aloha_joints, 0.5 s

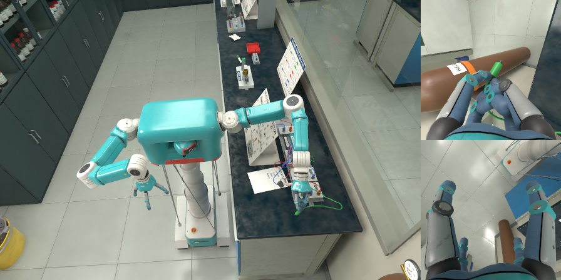R joints 86 40 -46 103 99 -115 -7, 401 -120 1176, 0 0 -100, 0 100 0, 126, tips 0 -73 123, 72 0 123, 0 72 123, -72 0 123. L joints 71 109 -76 105 -81 36 -120, 499 534 1130, 70 -7 -71, -53 -71 -46, 0, tips 0 -18 96, 8 0 124, 0 16 67, -7 0 124. Torso joints 502. Base. Camera 1050 222 2226, -67 -5 -74, 3 100 -8
[1.231, 1.898, -1.329, 1.833, -1.420, 0.624, -2.102, 0.00, 0.000, -0.018, 0.096, 0.008, 0.000, 0.124, 0.000, 0.016, 0.067, -0.007, 0.000, 0.124, 1.506, 0.700, -0.809, 1.798, 1.734, -2.003, -0.126, 1.00, 0.000, -0.073, 0.123, 0.072, 0.000, 0.123, 0.000, 0.072, 0.123, -0.072, 0.000, 0.123, 0.502, 0.000, 0.000, 0.000]

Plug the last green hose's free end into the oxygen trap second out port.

[1.267, 1.989, -1.204, 1.850, -1.866, 0.986, -1.571, 0.00, 0.000, -0.023, 0.085, -0.002, 0.000, 0.119, 0.000, 0.017, 0.078, 0.003, 0.000, 0.118, 1.506, 0.700, -0.809, 1.799, 1.734, -2.002, -0.126, 1.00, 0.000, -0.073, 0.123, 0.072, 0.000, 0.123, 0.000, 0.072, 0.123, -0.072, 0.000, 0.123, 0.502, 0.000, 0.000, 0.000]
